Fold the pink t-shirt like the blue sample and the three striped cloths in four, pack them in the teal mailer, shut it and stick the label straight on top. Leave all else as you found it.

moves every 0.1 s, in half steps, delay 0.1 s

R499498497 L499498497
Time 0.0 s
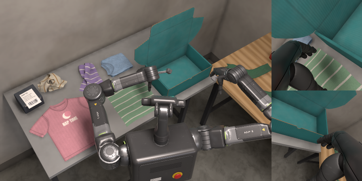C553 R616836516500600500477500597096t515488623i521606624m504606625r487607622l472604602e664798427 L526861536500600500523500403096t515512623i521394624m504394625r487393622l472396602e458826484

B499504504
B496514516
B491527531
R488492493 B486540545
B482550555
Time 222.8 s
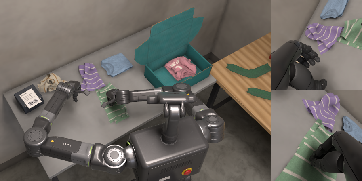C553 R476887514499600503450496586000t513546624i522549625m503547625r488547622l472549610e569839499 L430859507500600503491504400042t515481625i521425625m504425625r487424622l473423610e407802406

hold
hold
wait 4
Rt508540474i496475486m503488493
Rt505522487i498491495m501498497r499509501l498507501
Rt503490500i500511501m500516501r499521501l498520501
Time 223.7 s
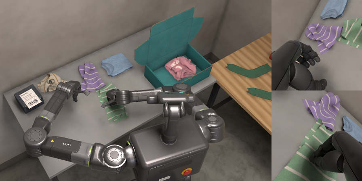C553 R476888514499600504450496586000t513550623i522549625m502548625r487549622l472551610e569839499 L430859507500600504491504400042t515481625i521425625m504425625r487424622l473423610e407802406

Rt502468502i500527501m501527501r500527500l499528500
Rt503470503i501527500m501526501r501519500l502522499
Rt501473501i499527499m501517500r501511499
Rt500479500i498512499m501508500r500506499l501505499
R503504497t500482499i499502500m500503500
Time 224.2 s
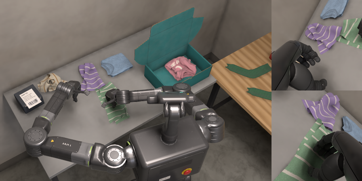C553 R476887514499600503450496586047t515518624i521582625m504578626r487578622l472580610e569838499 L430859507500600503491504400042t515481625i521425625m504425625r487424622l473423610e407802406

Rt500486500i500497501
hold
Ri500498500
Rt501498500
Rt501499500
Rt500501501
Rt500502501
Rt500503501
R503504499498500499500t501504500
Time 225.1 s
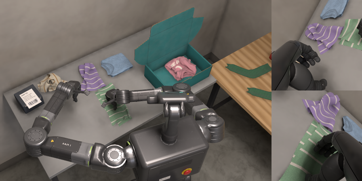C553 R476887514499600503450497586053t515510624i521578625m504579626r487579621l472581609e569838499 L430859506500600504491504400042t515481625i521425625m504425625r487424622l473423610e407802406

R503506499494500498500t501504500
R502504501494502498500t501505500e496494500
R504504502i500498500m500499500r500497500l501498500
Rt501510499i500494499m501496499r500493500l501493500
Rt501516498i500491499m501494499r500493500
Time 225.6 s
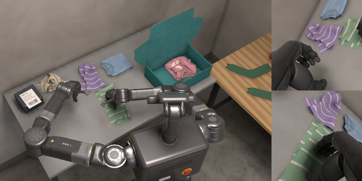C553 R476887514500600500450500587046t515516624i521576625m504577625r487576621l473578609e568837499 L430859507500600504491504400042t515481625i521425625m504425625r487424622l473423610e407802406

Rt500512498i500493499r500494500l500495500
Rt500505499i500496500m500496500r500495500l500495500
Ri500498500m500497500r500495500l500495500
Rt500499501r500496500l500495500
Rt500498501m500498501r500497500
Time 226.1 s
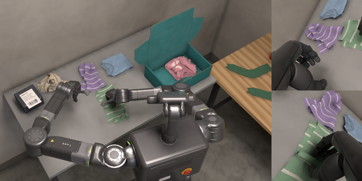C553 R476888514500600500450500587028t516526623i521569624m504571624r487567621l473569609e568837499 L430859507500600503491503400042t515481625i521425625m504425625r487424622l473423610e407802406

Ri500499501
Rr500498500l500498500
Rt500503500i500496500m500497500r500498500
Rt501519495i500488497m500493498r500498500l500498500
Rt503535486i499480493m500488496r500498500l500498500
Rt505538481i499478492m500487496r500497500l500497500
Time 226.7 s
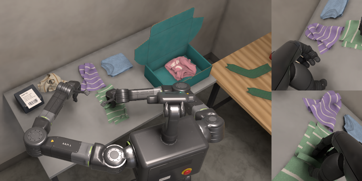C553 R476888514500600500450500587011t516537621i521560623m504565624r487564621l473566609e568838499 L430859507500600504491504400042t515481625i521425625m504425625r487424622l473423610e407802406

Rt504526486m500490497r500496500l500496500
Ri500482493m500491498r500496500l500495500
R503500499t505524486i499480492m500490497r500496500l500495500
Rt504525485i498479491m501489496r500496500l500496500
Rt505526485i499477491m501489496r500496500l500496500
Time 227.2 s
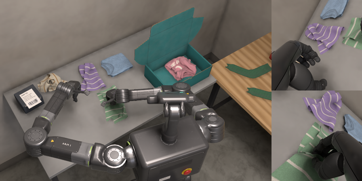C553 R476888514500600500450500587000t515546618i519559624m504558623r487557621l473559609e568838499 L430859507500600504491504400042t515481625i521425625m504425625r487424622l473423610e407802406

Rt506526484r500497500
Rt504526484i496478490m500488495r500497500l500497500
Rt505527483i497476489m500488495r500497500l500497500
Rt506528483m501488495r500497500
hold
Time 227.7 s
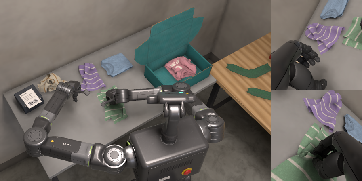C553 R476887514500600500450500587000t515547619i522557625m503556624r487553622l473554610e568837499 L430859506500600504491504400042t515481625i521425625m504425625r487424622l473423610e407802406

Rt506529482i498475488m502488494r500498500l500499500
Rm501487494l500498500
Rt506529482
Ri498474488r500499500
Rt506530482m501487494
R504502500t506530481
R504500500i497473487m501486493r500499500l500499500
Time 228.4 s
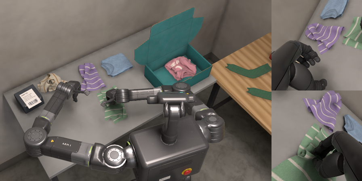C553 R476887514500600500450500587000t515547620i522557626m505556625r487550622l473552609e568837499 L430859507500600504491504400042t515481625i521425625m504425625r487424622l473423610e407802406

R503498499t506531480
R503496499
R503494499
R503484499
R504472500500498500500r500499500
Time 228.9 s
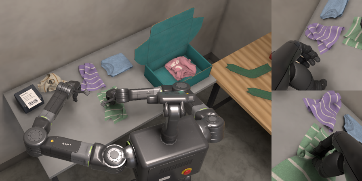C553 R476886514500600500450500587000t516547620i523557626m506556626r487549622l473551609e568837499 L430859507500600503491503400042t515481625i521425625m504425625r487424622l473423610e407802406

R504454500
R506440500
R507432499500498500500m499485493
R507430499e501464513
R509432499502496501500e503462514
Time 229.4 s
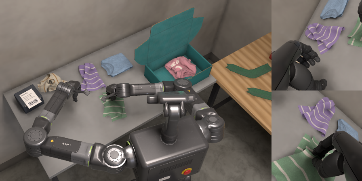C553 R477873514500600500449500586000t515547620i523557626m506555626r487548622l473551609e569831502 L430859507500600504491504400042t515481625i521425625m504425625r487424622l473423610e407801406

R511436500l500499500
R515440500500496500500t506532479
R518442499498496499500
R520444498500494500500
R522444498500494500500
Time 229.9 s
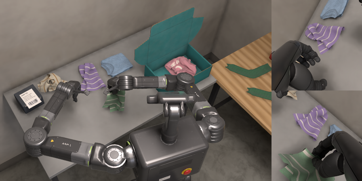C553 R481857514500600500445500584000t515547620i523557626m505555626r487548622l473550609e572824504 L430859507500600503491504400042t515481625i521425625m504425625r487424622l473423610e407801406

R522448498500494500500
R520458499
R516470498500496500500
R513480499
R509486499
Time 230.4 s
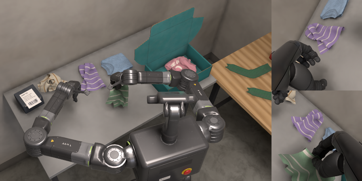C553 R484850514500600500443500582000t515547620i523557626m505555626r487548622l473550609e575820506 L430859507500600503491504400042t515481625i521425625m504425625r487424622l473423610e407801406

hold
hold
hold
hold
hold
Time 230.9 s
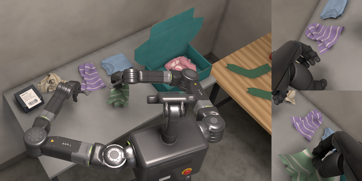C553 R484849514500600500443500582000t515547620i523557626m505555626r487548622l473550609e575820506 L430859507500600503491504400042t515481625i521425625m504425625r487424622l473423610e407802406

hold
hold
hold
hold
hold
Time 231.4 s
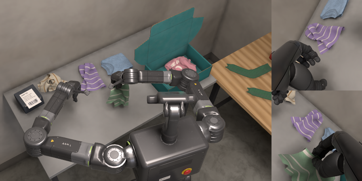C553 R484849514500600500443500582000t515547620i523557626m505555626r487548622l473550609e575820506 L430859507500600503491504400042t515481625i521425625m504425625r487424622l473423610e407801406

hold
hold
hold
hold
hold
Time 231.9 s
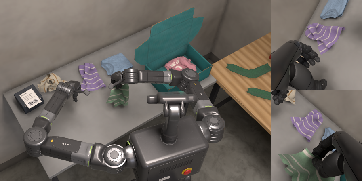C553 R484849514500600500443500582000t515547620i523557626m505555626r487548622l473550609e575820506 L430859507500600503491504400042t515481625i521425625m504425625r487424622l473423610e407801406

hold
hold
R508496497
R517494496500498500500
R533492494502498501500e529494508
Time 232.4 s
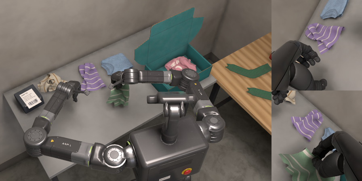C553 R485849514500600500443500582000t515547620i523557626m505555626r487548622l473550609e576820506 L430859507500600503491504400042t515481625i521425625m504425625r487424622l473423610e407801406

R547490491504498502500
R563486489503496503500
R574484489503496503500
R582484490503496503500
R584484491503496503500
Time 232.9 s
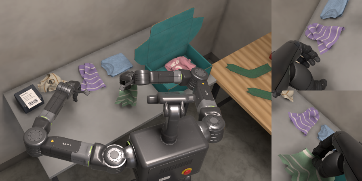C553 R502846511497600504440495580000t515547620i523557626m505555626r487548622l473550609e591820508 L430859507500600504491504400042t515481625i521425625m504425625r487424622l473423610e407802406

R585484494505496504500
R587484494506496502500
R586484496506498502500e586492490
R587484499505500504500e591488483
R587484499505500504500i496473486
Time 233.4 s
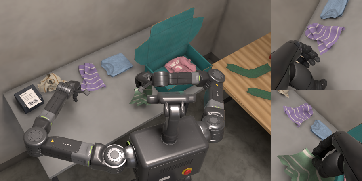C553 R522842511494599508439490579000t515547620i523556626m505555626r487548622l473550609e612819506 L430859507501600504491504400042t515481625i521425625m504425625r487424622l473423610e407802406

R588482497505500504500
R590484498505500504500
R591484498505500504500
R592484503505500504500
R588484508505500504500
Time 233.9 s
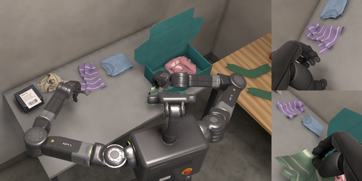C553 R541839510490599513439484578000t515547620i523556626m505555626r487548622l473550609e637817495 L430859507500600504491504400042t515481625i521425625m504425625r487424622l473423610e407802406

R583486514505500504500
R580486520505500504500
R578488532507500505500
R576490542507502505500
R578492551507504505500
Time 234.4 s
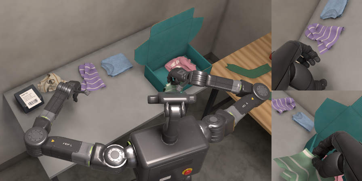C553 R563836518487597518441478577000t515547620i523556626m505555626r487548622l473550609e658811476 L431859507500600504491504400042t515481625i521425625m504425625r487424622l473423610e407802406

R579492554507508505500
R565494546509508506500
R544496535507506505500
R512502539507502505500
R484506550
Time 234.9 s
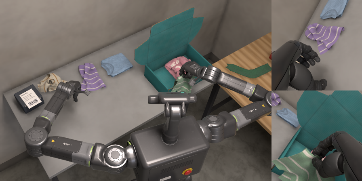C553 R574835528484596524445471578000t515547620i523556626m505555626r487548622l473550609e666806464 L431859506500600504491504400042t515481625i521425625m504425625r487424622l473423610e407802406

R464510561504500502500
R456514566504500502500e459532563
R458520561
R461524553
R465530548
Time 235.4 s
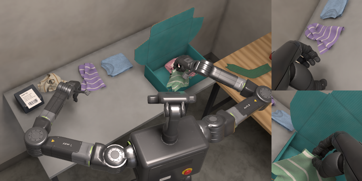C553 R565840543483595525445469578000t515547620i523556626m505555626r487548622l473550609e657813478 L430859507500600503491503400042t515481625i521425625m504425625r487424622l473423610e407802406

R467538545
R467542543
R470544542
R472546538
R475546535
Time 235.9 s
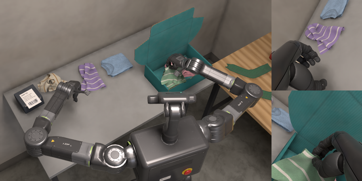C553 R556852555483595525445470578000t515547620i523556626m505555626r487548622l473550609e648821486 L430859507500600503491503400042t515481625i521425625m504425625r487424622l473423610e407802406

R476546533
R477548534500502500500
R477550530
R478550528498500499500
R481550525
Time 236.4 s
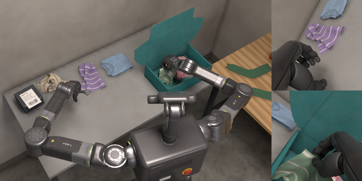C553 R551864563483596524445471578000t515547620i523556626m505555626r487548622l473550609e640827490 L430859507500600503491503400042t515481625i521425625m504425625r487424622l473423610e407802406

R483548526499500497500
R484548524
R483548521e471516512
R486546518498500499500
R489544517
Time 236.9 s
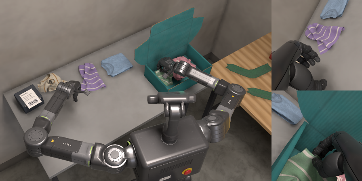C553 R547875568484596523445472579000t515547620i523556626m505555626r487548622l473550609e633832493 L430859507500600503491504400042t515481625i521425625m504425625r487424622l473423610e407802406

R490538513498500499500
R492530510499500497500
R495518507
R498510504
R499504502
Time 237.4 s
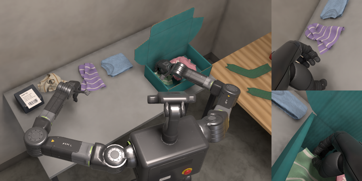C553 R545882571486597522444474579000t515547620i523556626m505555626r487548622l473550609e629835495 L430859507500600503491503400042t515481625i521425625m504425625r487424622l473423610e407802406

hold
R501498498
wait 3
R503492499
R503484497498500499500
R505468493496500498500
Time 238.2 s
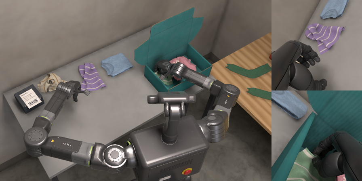C553 R545881571486597521444475579000t515547620i523556626m505555626r487548622l473550609e629834495 L430859507500600503491503400042t515481625i521425625m504425625r487424622l473423610e407802406

R506456490495500496500
R508440486493500495500
R511428485491500494500
R512420481493500495500
R515420478493500495500
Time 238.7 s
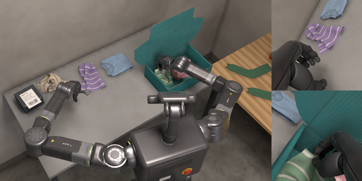C553 R548866567490598516444481580000t515547620i523556626m505555626r487548622l473550609e632827496 L430859507500600503491503400042t515481625i521425625m504425625r487424622l473423610e407802406

R517418474
R519416475496500498500e517458500
R520416473496500498500
R520414472
R521416470496500498500
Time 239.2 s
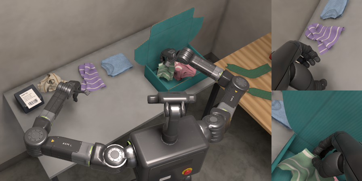C553 R552846561491599513444484581000t515547620i523556626m505555626r487548622l473550609e636818495 L430859507500600503491503400042t515481625i521425625m504425625r487424622l473423610e407802406

R522420468
R525426465
R527432461
R530438458
R534444453
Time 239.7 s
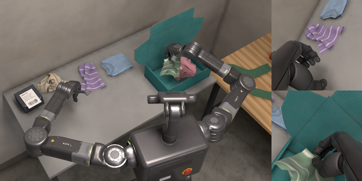C553 R558829552492599512444485581000t515547620i523556626m505555626r487548622l473550609e642812493 L430859507500600503491503400042t515481625i521425625m504425625r487424622l473423610e407802406

R540448445
R545454438
R546462435
R550474432499498497500
R552490426497498497500
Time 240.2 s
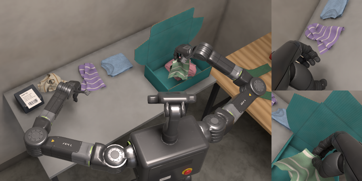C553 R569821537492599512443486581000t515547620i523556626m505555626r487548622l473550609e652808484 L430859507500600503491503400042t515481625i521425625m504425625r487424622l473423610e407802406

R554506425495500496500
R543520438491500494500
R531530456490500494500
R515546480490500494500
R505560493490500494500
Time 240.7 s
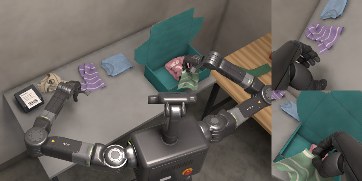C553 R577828525497600506443493582000t515547620i523556626m505555626r487548622l473550609e661806472 L431859506500600504491504400042t515481625i521425625m504425625r487424622l473423610e407802406

R498566499490500494500
R497560501491500494500
R499544502495500496500
R500530500
hold
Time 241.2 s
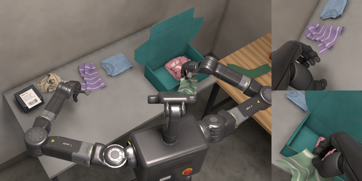C553 R577840525500600500443500582000t515547620i523556626m505555626r487548622l473550609e661808473 L431859507500600503491503400042t515481625i521425625m504425625r487424622l473423610e407802406

hold
R501498498
hold
hold
hold
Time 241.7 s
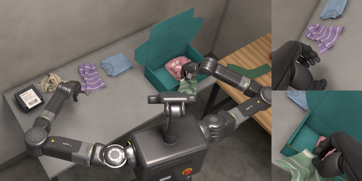C553 R577840525500600500443500582000t515547620i523556626m505555626r487548622l473550609e661809472 L431859507500600503491504400042t515481625i521425625m504425625r487424622l473423610e407802406

hold
R498498499
hold
hold
hold
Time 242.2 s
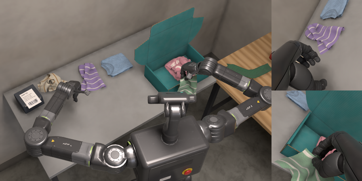C553 R577840525500600500443500582000t515547620i523556626m505555626r487548622l473550609e661809473 L431859507500600503491503400042t515481625i521425625m504425625r487424622l473423610e407802406

hold
hold
hold
hold
hold
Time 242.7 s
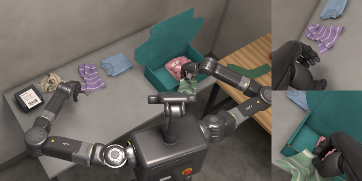C553 R577840525500600500443500582000t515547620i523556626m505555626r487548622l473550609e661809473 L431859507500600503491504400042t515481625i521425625m504425625r487424622l473423610e407802406

R497500501
R496504505498500499500e498496506
R493510512497500497500
R489514521497500497500
R482522527495500496500
R480528533493500495500
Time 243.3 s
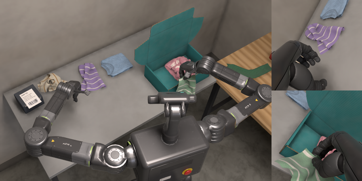C553 R574844530502600497443504582000t515547620i523557626m505555626r487548622l473550609e658810477 L431859507500600504491504400042t515481625i521425625m504425625r487424622l473423610e407802406

R477532534493500495500
R475532535493500495500
R475534535493500495500
R475534535492500493500
R475534535492500493500
